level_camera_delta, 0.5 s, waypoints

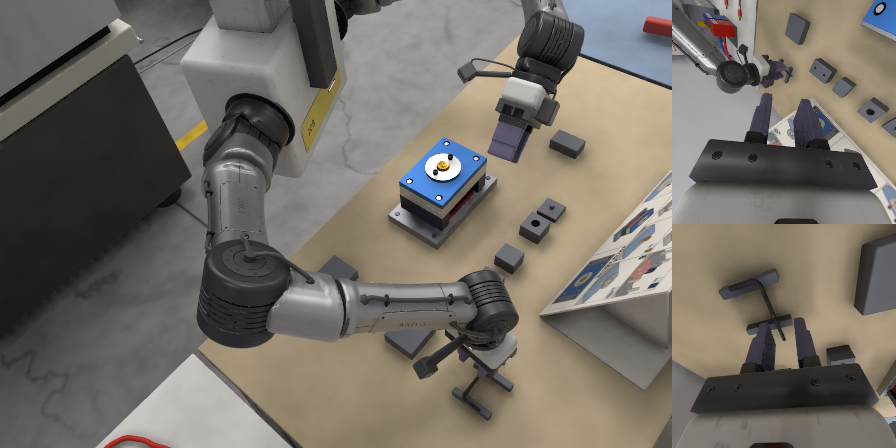R 91 913 390, -1 100 0, -66 0 75, 27. L 158 711 639, -43 64 -64, 36 77 52, 30. Base. Camera 967, -12 80 59, 99 15 0

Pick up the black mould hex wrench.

R500501501500500500500 L500500501500500500500 B485464561
